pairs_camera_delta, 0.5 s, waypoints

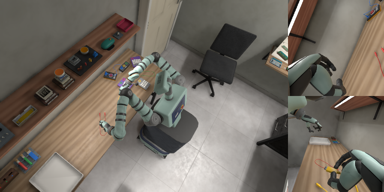R -172 5 1475, -2 90 44, -92 15 -36, 2, tips 15 28 91, 16 49 92, 5 38 52. L -309 231 1303, -55 37 75, 58 81 2, 14, tips 14 -21 90, 14 -58 91, 5 -36 62. Base. Camera 1533, 12 -46 -88

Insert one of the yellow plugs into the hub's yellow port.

R: position x=+0 y=-91 z=+39 rotation rx=+13.0 ry=-12.4 rz=+12.0 grip=-2 thumb thumb_x=+2 thumb_y=+15 thumb_z=-9 index index_x=+2 index_y=-14 index_z=-9 middle middle_x=+0 middle_y=+0 middle_z=+1 | L: position x=+0 y=+1 z=+0 rotation rx=-0.1 ry=+0.0 rz=+0.0 grip=-1 thumb thumb_x=+0 thumb_y=+0 thumb_z=+0 index index_x=+0 index_y=+0 index_z=+0 middle middle_x=+0 middle_y=+0 middle_z=+0 | base forward=+0 left=+0 turn_left=+0.0
